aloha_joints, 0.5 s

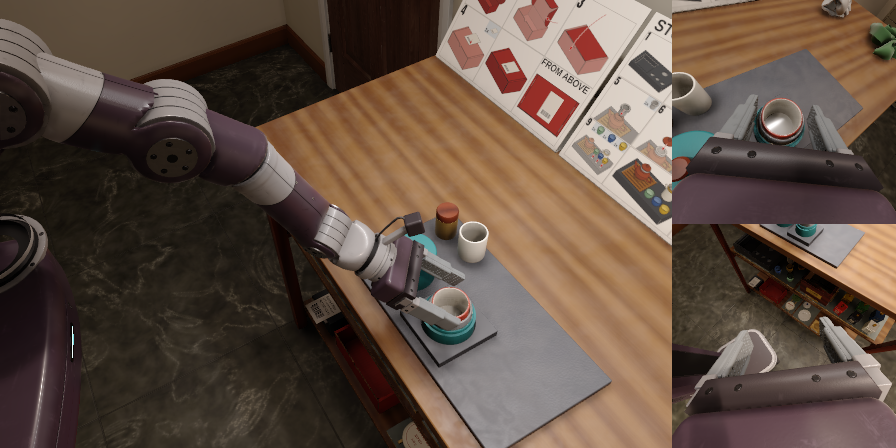R joints 57 12 43 127 70 46 -12, 265 -227 222, 41 60 -68, 88 -47 11, 94. L joints 4 47 67 39 -45 -34 -158, 627 137 88, 75 -35 -56, -42 -91 0, 70. Torso joints 828. Camera 419 -311 832, 7 65 -76, 98 -20 -8
[0.065, 0.827, 1.169, 0.683, -0.778, -0.599, -2.753, 0.75, 0.992, 0.211, 0.758, 2.220, 1.216, 0.799, -0.215, 1.00, 0.828]

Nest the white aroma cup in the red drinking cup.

[0.116, 0.788, 1.104, 0.733, -0.893, -0.577, -2.660, 0.75, 0.991, 0.211, 0.758, 2.220, 1.217, 0.799, -0.214, 1.00, 0.828]
